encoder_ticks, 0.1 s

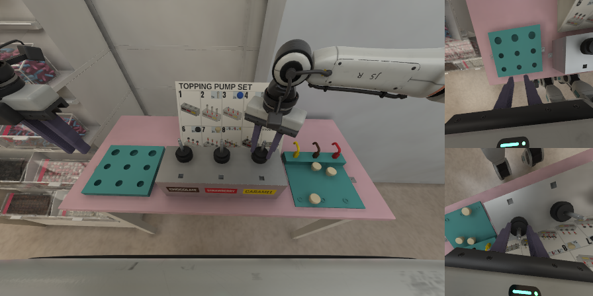R joints 98 35 -96 107 -84 87 102, 425 -123 140, 0 0 -100, 50 87 0, 41. L joints 111 77 -97 112 -81 101 -146, 385 384 207, 0 0 -100, -3 -100 0, 28. Torso joints 354. Base. Head 0 52. Camera 145 0 514, 61 0 -79, 0 -100 0
3168,2444,954,3269,1096,3034,3204,41,3308,2926,948,3323,1130,3193,388,28,354,0,0,2048,2048,2641

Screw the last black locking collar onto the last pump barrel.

3171,2446,948,3271,1096,3029,3465,33,3308,2925,948,3323,1131,3193,388,28,354,0,0,2048,2049,2640
